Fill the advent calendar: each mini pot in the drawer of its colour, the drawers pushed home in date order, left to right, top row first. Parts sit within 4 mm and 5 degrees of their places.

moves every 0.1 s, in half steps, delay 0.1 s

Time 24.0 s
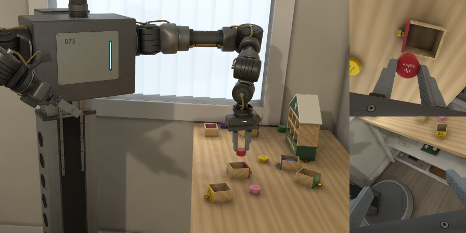C519 R427592531561562550563501422110e327573501 L561652604506600502402506481032e570559653

L498530489498498500500e500514486
Le500510500
hold
hold
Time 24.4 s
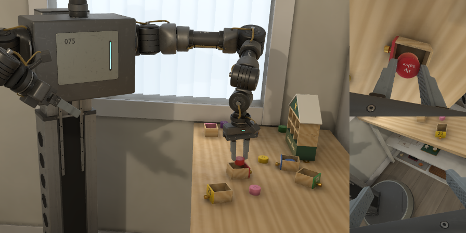C519 R428591532560562550563501422110e327573501 L560656601507600502402507479032e570561652

hold
hold
hold
L500522502
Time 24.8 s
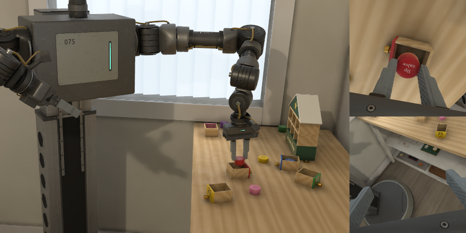C519 R427592531561562550563501422110e327573501 L560656600507600502402507479032e570561652

L500540502500502500500
L498536502499502504500
L498522500497500506500
L498520500496500509500
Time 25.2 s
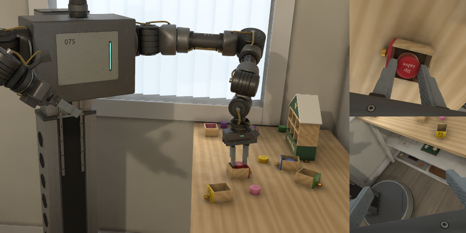C519 R427592531561562550563501422110e327573501 L560662601505600501402505480032e570564651

L500522502498500510500
L500516500
L500506500500500502500
hold
